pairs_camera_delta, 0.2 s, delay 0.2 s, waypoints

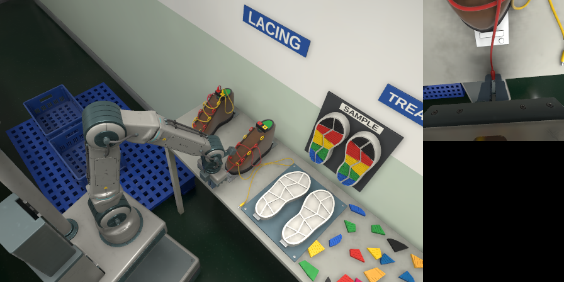R 2 161 1153, 0 61 79, 65 60 -46, 6. Camera 1034, 0 -61 -79

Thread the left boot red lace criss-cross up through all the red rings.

position x=+8 y=-2 z=+7 rotation rx=+0.1 ry=+0.3 rz=+0.0 grip=+5
